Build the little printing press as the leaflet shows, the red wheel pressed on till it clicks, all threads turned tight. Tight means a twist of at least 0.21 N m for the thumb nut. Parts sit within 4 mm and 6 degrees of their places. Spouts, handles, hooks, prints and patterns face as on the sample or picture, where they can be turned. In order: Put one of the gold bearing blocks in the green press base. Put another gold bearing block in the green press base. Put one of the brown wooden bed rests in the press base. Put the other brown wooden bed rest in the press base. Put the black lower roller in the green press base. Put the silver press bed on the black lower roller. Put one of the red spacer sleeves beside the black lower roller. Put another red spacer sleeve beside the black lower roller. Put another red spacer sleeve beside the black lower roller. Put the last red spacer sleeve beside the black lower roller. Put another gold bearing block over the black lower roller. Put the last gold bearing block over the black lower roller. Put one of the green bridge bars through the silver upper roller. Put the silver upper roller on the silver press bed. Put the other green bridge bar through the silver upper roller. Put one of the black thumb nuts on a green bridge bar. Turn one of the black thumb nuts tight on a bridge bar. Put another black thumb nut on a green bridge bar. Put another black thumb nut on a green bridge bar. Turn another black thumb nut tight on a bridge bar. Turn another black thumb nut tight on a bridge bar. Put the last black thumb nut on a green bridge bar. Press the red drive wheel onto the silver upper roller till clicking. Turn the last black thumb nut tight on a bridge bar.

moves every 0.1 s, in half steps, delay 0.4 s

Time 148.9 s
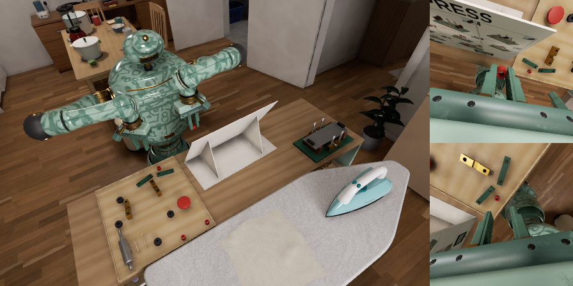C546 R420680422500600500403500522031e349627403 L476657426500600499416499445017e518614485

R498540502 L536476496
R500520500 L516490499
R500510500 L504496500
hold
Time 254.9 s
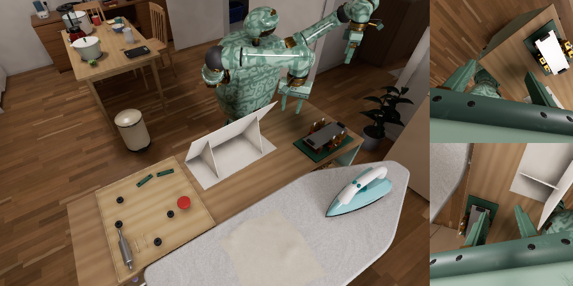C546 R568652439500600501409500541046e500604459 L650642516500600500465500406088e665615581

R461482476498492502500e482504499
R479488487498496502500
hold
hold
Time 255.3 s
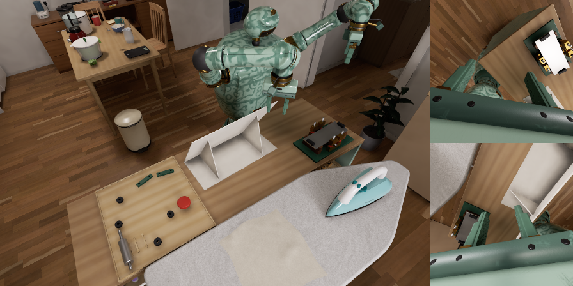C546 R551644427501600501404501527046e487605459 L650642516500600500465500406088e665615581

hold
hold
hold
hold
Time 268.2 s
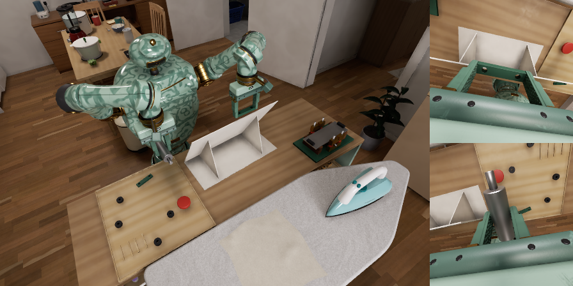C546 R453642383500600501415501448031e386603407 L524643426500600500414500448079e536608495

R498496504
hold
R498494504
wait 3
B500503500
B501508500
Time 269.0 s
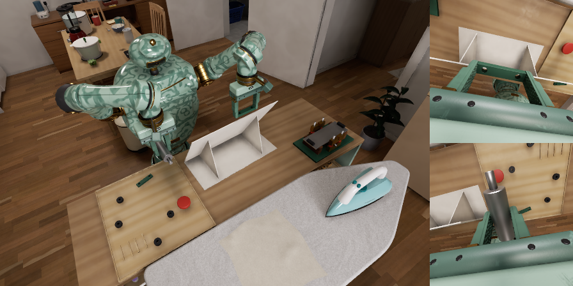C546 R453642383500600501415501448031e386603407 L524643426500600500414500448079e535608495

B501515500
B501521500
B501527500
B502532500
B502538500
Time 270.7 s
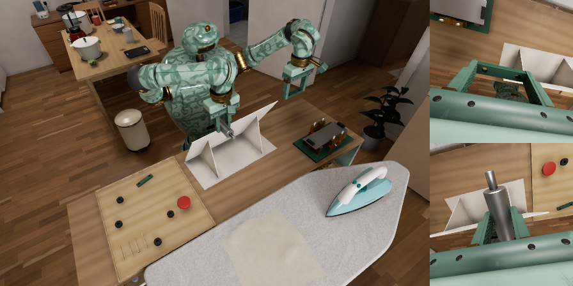C546 R509642410500600501415501448031e445603436 L580643453500600500415500448079e595608524

B504567500
B504565500
B503561501
B503560501
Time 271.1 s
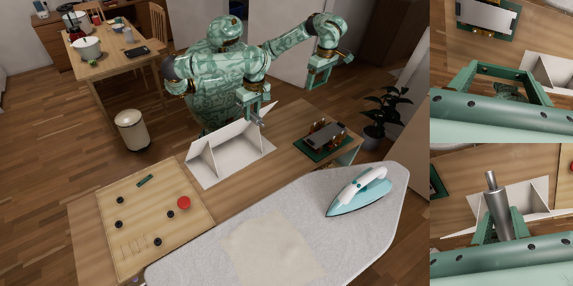C546 R533642422500600501415500448031e465603445 L603643465500600500415500448079e614608534

B504556500
B504551500
B503549500
B502544500
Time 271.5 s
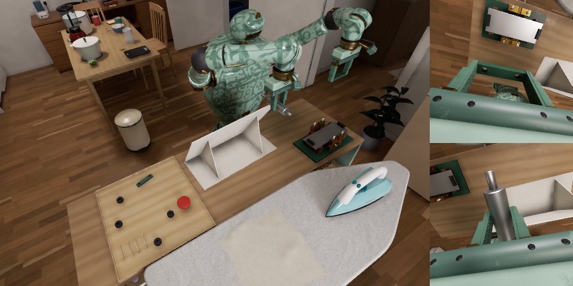C546 R558642434500600501415500447031e490603457 L628643477500600500415500448079e639608546

B502538500
B502532500
B502527500
B501522501
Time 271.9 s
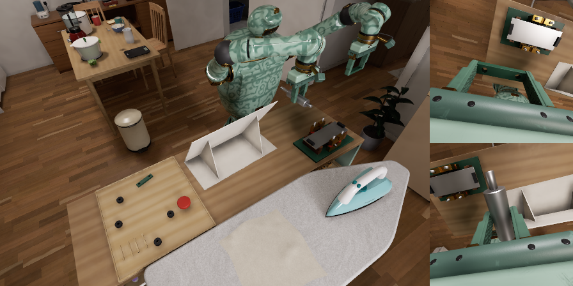C546 R578642444500600501415500447031e510603467 L648643487500600500415500448079e660608556

B501515501
B500509500
hold
hold
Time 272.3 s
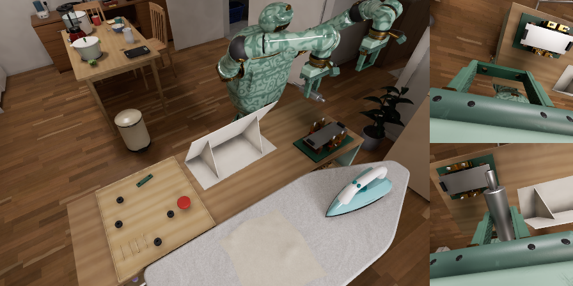C546 R591642450500600501415500448031e523603474 L661643493500600500415500448079e672608563

hold
hold
hold
hold
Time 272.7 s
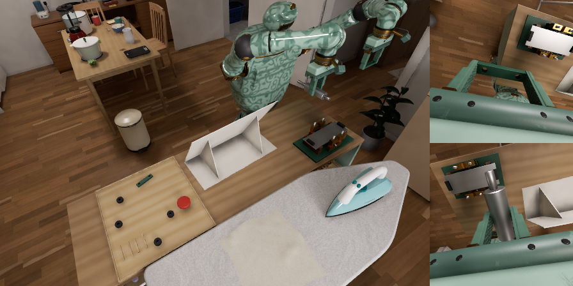C546 R595642453500600501415500447031e527603476 L665643496500600500415500448079e676608565

hold
R510506505
R526522509
R549546513
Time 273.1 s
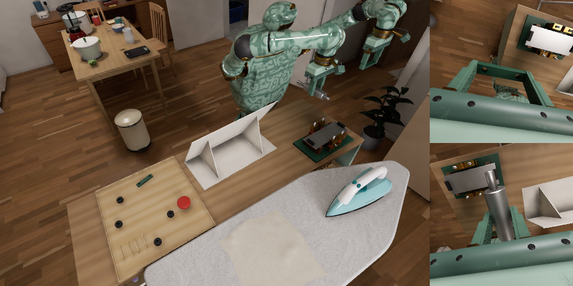C546 R595642453500600501415500447031e527603476 L665643495500600500415500448079e676608565

R567562518
R575574520
R575576520500502498500
R573580518
R569584518
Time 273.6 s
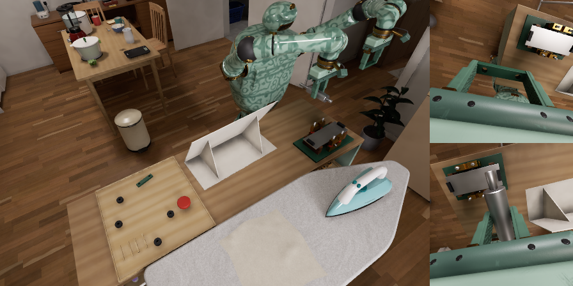C546 R600648454500600501415500447031e532606474 L665643495500600500415500448079e676608565

R553592515
R538598510
R518598507
R504588504
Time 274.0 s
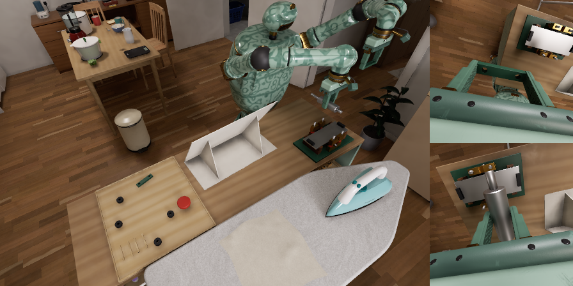C546 R616665457500600501414501448031e545615472 L665643495500600500415500448079e676608565

R498564502
R498544502
R498522504
R498508502
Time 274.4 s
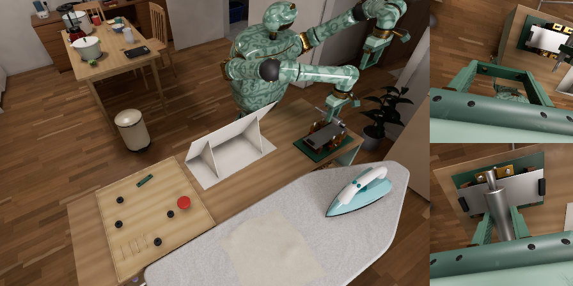C546 R625687459500600501414501448031e553627470 L665643495500600500415500448079e676608565

hold
R498496502
hold
hold
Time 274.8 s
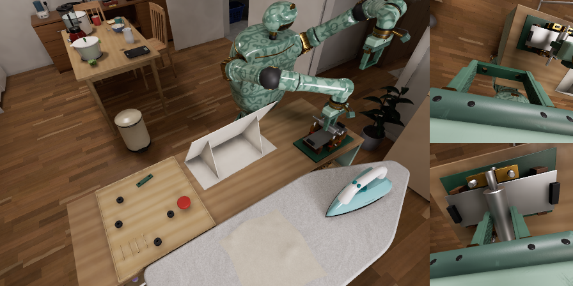C546 R625698460501600501414501448031e553633467 L665643495500600500415500448079e676608565

hold
R500498502
R500500502
R500504502
R500504502
R500506502
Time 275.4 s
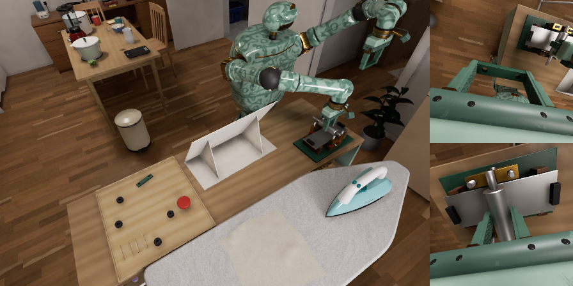C546 R625699459501600501414501448031e553633467 L665643495500600500415500448079e676608565

R500506502
R500506502
R498504502
R498504502
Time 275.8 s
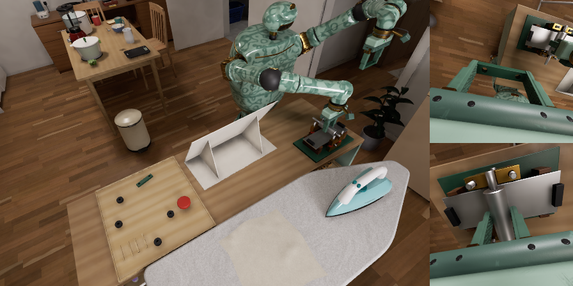C546 R626701460501600501414501448031e553634467 L665643495500600500415500448079e676608565

R498504502
R500504502
R500504502
hold
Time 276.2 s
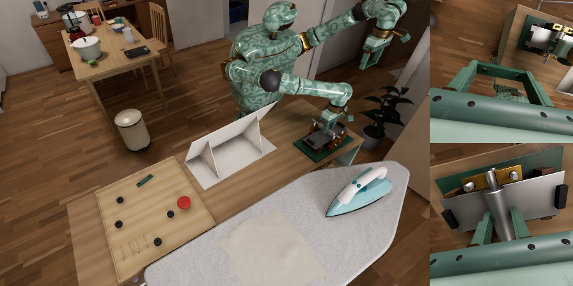C546 R626703460501600501414501448031e553636467 L665643495500600500415500448079e676608565

R498496502
hold
hold
R498498502500500500511
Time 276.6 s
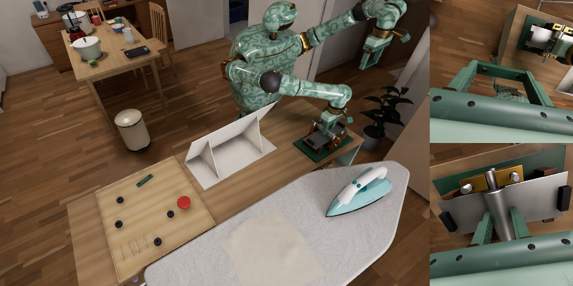C546 R626705459501600501414501449031e554637467 L665643495500600500415500448079e676608565

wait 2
R500500500
R500492500
R500478502
R500452502
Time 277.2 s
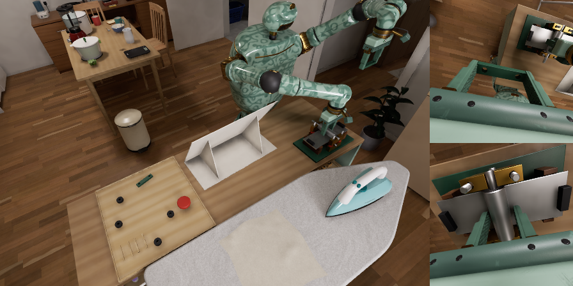C546 R626705460501600501414501448042e554637467 L665643496500600500415500448079e676608565

R500426500
R496406500498502500500 L492502498
R490398499 L480510491
R472404495 L461524480
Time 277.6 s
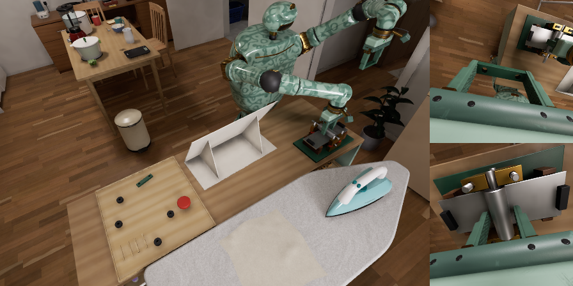C546 R626703460501600501414501448042e554636467 L665643495500600500415500448079e676608565

R449416487 L440540469
R429426482 L422552460
R419434480 L416556455
R415440479 L416556455
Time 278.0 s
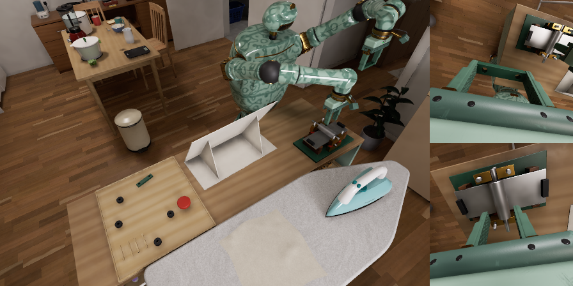C546 R625685459501600500414501449042e552626470 L663644495500600500415500448079e676608564

R413444479502502502500 L416556455500500500500
R413446479 L416558455
R411448477 L418560456
R411446477 L420564458
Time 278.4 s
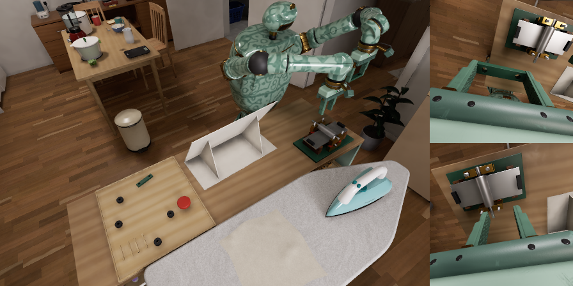C546 R609667455501600500414501449042e535614469 L646656485500600500415500448079e672614550

R411446479 L426570460
R415450479 L442578469
R421454480 L465586480
R439462485 L486578491
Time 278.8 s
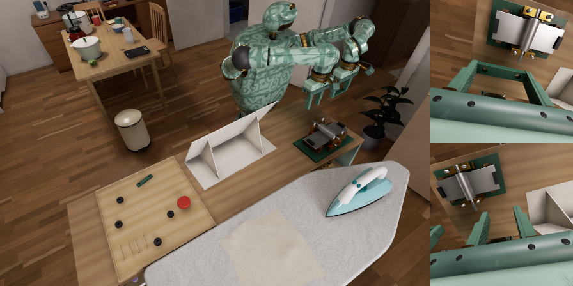C546 R593657451501600500414501450042e523610469 L631667477501600501415501448079e666619540

R458474490 L496560498
R476486495 L500534502500502500500
L500516502
hold
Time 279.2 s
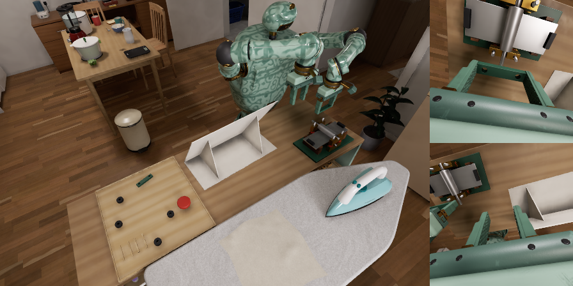C546 R576646446501600500414501450042e509606473 L618684470500600501415501448079e660628530

L500500500
hold
hold
L500498502
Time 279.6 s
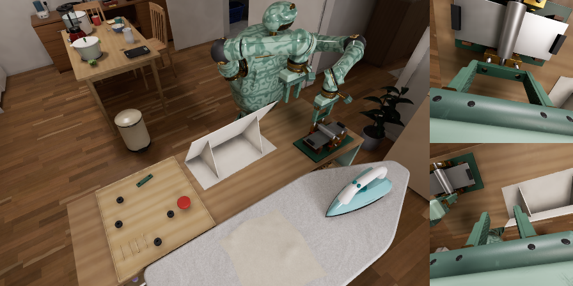C546 R570642445501600500414501450042e505605474 L618693470500600501414500449079e661633529

hold
hold
R500498500
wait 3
L500500500
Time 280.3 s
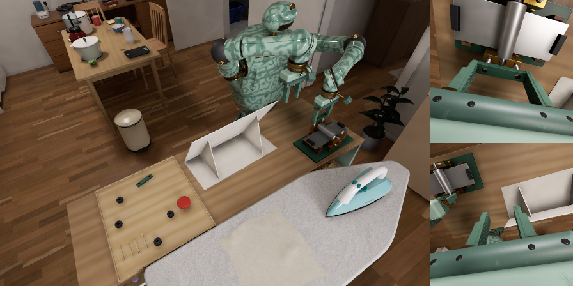C546 R570642445500600500414500450042e505605474 L618693470500600501414500449079e661633529

L498502500498500500500
L496506500
L496508500498500500500
L496510500
L498510500
L500508502
